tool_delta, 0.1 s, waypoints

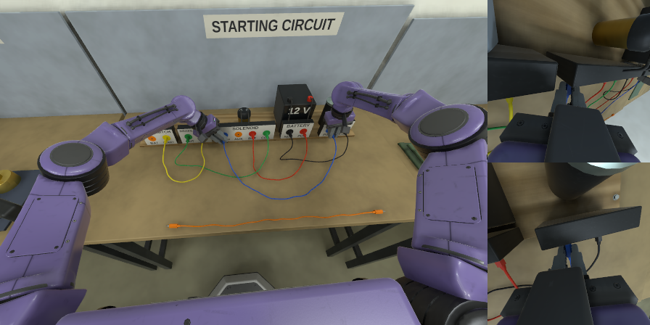R 382 542 565, 19 98 11, 98 -20 7, 13. L -88 544 533, 55 82 14, 82 -56 5, 13. Base. Head -5 53. Camera 1486, 0 80 61, 100 0 0

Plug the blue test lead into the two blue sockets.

R517499502500500500487 L516500501500500499487 B500500500 E499496
